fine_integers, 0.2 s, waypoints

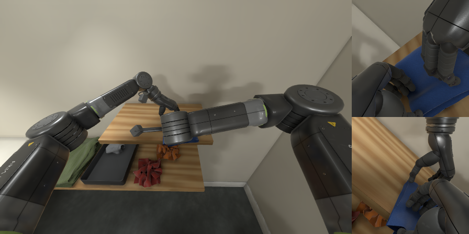R 435 30 353, 20 2 -98, 97 11 20, 40, tips 15 19 124, 21 74 125, 4 74 125, -12 73 121, -28 76 109. L 544 30 353, 0 -3 -100, -4 100 -3, 35, tips 15 -22 124, 21 -72 126, 4 -72 125, -13 -70 122, -28 -72 110. Base. Head 0 35. Camera 81 1 707, 81 0 -58, 0 -100 0
43485,2990,35295,20007,22314,2238,3952,1533,1937,12444,2093,7370,12497,417,7410,12536,-1246,7299,12144,-2772,7561,10918,54362,3035,35334,684,-31389,403,3455,1532,-2214,12425,2096,-7168,12565,374,-7170,12508,-1258,-7041,12155,-2790,-7248,10961,0,0,0,11,6180

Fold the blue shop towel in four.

43234,2934,35278,20250,22577,1804,3962,1537,1913,12435,2105,7378,12485,394,7469,12531,-1267,7441,12129,-2765,7618,10898,54392,3377,35320,674,-31385,399,3462,1548,-2226,12419,2086,-7211,12581,377,-7242,12516,-1254,-7148,12152,-2774,-7377,10954,-2,-23,-4,11,6178
